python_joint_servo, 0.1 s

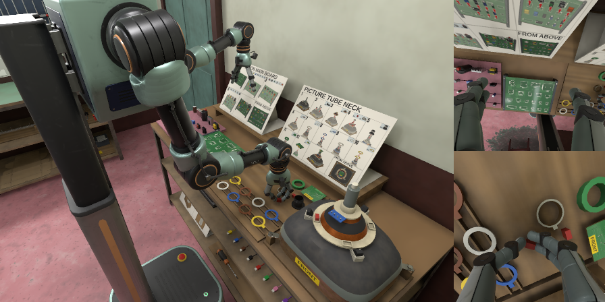R joints 7 -4 74 -4 -74 25, 473 -206 33, 11 1 -99, 91 -41 10, 7, tips 0 -14 145, 12 5 145, -12 16 147. L joints 53 0 55 0 -108 90, 657 238 323, 0 0 -100, 0 -100 0, 126, tips 0 75 145, 12 -74 147, -12 -74 147. Torso joints 813. Base. Camera -96 -715 760, 46 69 -56, 81 -58 -4
right.servo_j([0.122, -0.068, 1.283, -0.061, -1.294, 0.441])
right.gripper.move(0.007)
right.move_thumb(0.000, -0.014, 0.145)
right.move_index(0.012, 0.005, 0.145)
right.move_middle(-0.012, 0.016, 0.147)
left.servo_j([0.922, 0.000, 0.956, -0.001, -1.878, 1.571])
left.gripper.move(0.126)
left.move_thumb(0.000, 0.075, 0.145)
left.move_index(0.012, -0.074, 0.147)
left.move_middle(-0.012, -0.074, 0.147)
torso.move(0.813)
base.move(0.000, 0.000, 0.000)

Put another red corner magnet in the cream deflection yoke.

right.servo_j([0.106, -0.067, 1.374, -0.059, -1.368, 0.435])
right.gripper.move(0.000)
right.move_thumb(0.000, -0.011, 0.144)
right.move_middle(-0.012, 0.012, 0.145)
